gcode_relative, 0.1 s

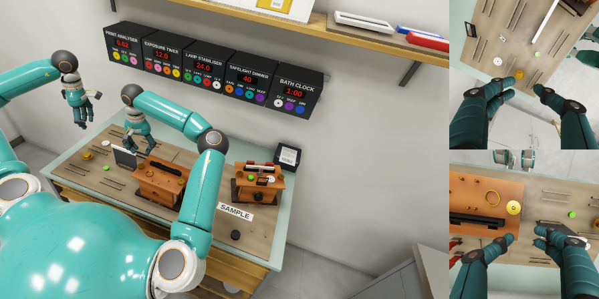R 430 106 183, 0 1 -100, -17 99 1, 32, tips 0 -25 146, 12 24 147, -12 24 146. L 432 342 226, 0 0 -100, -89 -45 0, 29, tips 0 24 145, 12 -22 146, -12 -23 146. Base. Camera -101 -327 823, 72 15 -68, 32 -94 13

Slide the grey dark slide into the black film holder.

T1 G91 G1 X1.8 Y9.9 Z-0.5 A0.0 B0.0 C8.6 S32.1
T2 G91 G1 X0.0 Y0.0 Z0.0 A0.0 B0.0 C0.0 S29.0
